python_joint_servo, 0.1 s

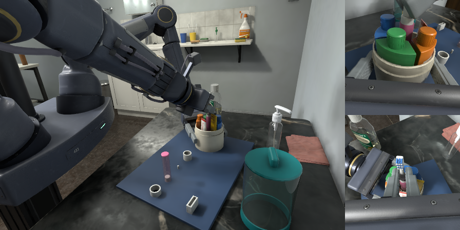R joints 13 62 45 110 43 -24 77, 510 93 131, 48 64 -61, 80 -60 0, 10. L joints 29 64 9 101 82 50 9, 513 92 42, 42 -87 -26, -90 -44 0, 89. Torso joints 417. Base. Camera 526 -466 365, -20 89 -41, 98 18 -8
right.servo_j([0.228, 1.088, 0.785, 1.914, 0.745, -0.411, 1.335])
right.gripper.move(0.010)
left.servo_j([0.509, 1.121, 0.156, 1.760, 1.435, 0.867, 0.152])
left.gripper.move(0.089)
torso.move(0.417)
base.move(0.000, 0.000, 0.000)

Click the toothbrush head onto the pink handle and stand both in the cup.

right.servo_j([0.228, 1.090, 0.784, 1.914, 0.747, -0.410, 1.336])
right.gripper.move(0.034)
left.servo_j([0.507, 1.120, 0.156, 1.761, 1.435, 0.866, 0.155])
left.gripper.move(0.081)
